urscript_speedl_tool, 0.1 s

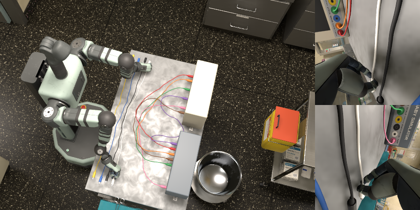R -206 2015 369, -14 71 -69, 98 0 -20, 0, tips 13 31 104, 13 46 106, 5 37 59, -8 34 53. L -14 2014 1116, 17 71 69, -97 -1 25, 2, tips 13 -29 103, 13 -51 105, 6 -37 58, -8 -35 51. Base. Camera 2026, 2 92 38, 100 -2 0

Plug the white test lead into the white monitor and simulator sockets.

speedl(in_tool([0.000, 0.000, 0.000, 0.00, 0.00, 0.00]), a=5) # right
rq_move(255) # right
set_thumb([0.000, 0.000, 0.000]) # right
set_index([0.000, 0.000, 0.000]) # right
set_middle([0.000, 0.000, 0.000]) # right
set_ring([0.000, 0.000, 0.000]) # right
speedl(in_tool([0.000, 0.000, 0.000, 0.00, 0.00, 0.00]), a=5) # left
rq_move(247) # left
set_thumb([-0.010, -0.040, 0.000]) # left
set_index([0.000, 0.040, 0.000]) # left
set_middle([0.000, 0.000, 0.000]) # left
set_ring([0.000, 0.000, 0.000]) # left
set_base([0.000, 0.000, 0.00])
